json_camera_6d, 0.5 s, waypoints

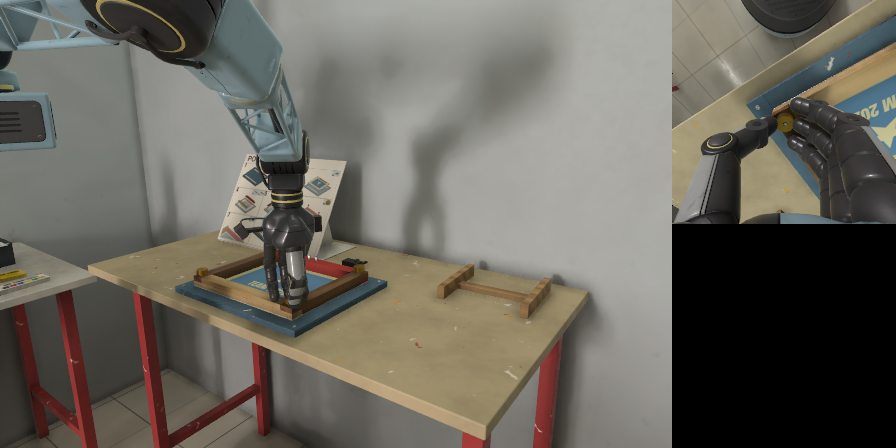R -89 135 962, 2 97 26, -31 -24 92, 20, tips 0 -21 176, 30 16 177, 0 22 179, -30 16 177. Camera 433, -2 -97 -25
{"arm": {"position": [-0.089, 0.135, 0.962], "rotation": [-0.949, 0.096, -0.299, -0.314, -0.243, 0.918], "gripper": 0.020, "thumb": [0.000, -0.021, 0.176], "index": [0.030, 0.016, 0.177], "middle": [0.000, 0.022, 0.179], "ring": [-0.030, 0.016, 0.177]}}

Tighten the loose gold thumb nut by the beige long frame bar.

{"arm": {"position": [-0.089, 0.135, 0.962], "rotation": [-0.806, 0.162, -0.570, -0.592, -0.201, 0.780], "gripper": 0.021, "thumb": [0.000, -0.022, 0.176], "index": [0.030, 0.017, 0.177], "middle": [0.000, 0.023, 0.179], "ring": [-0.030, 0.017, 0.177]}}
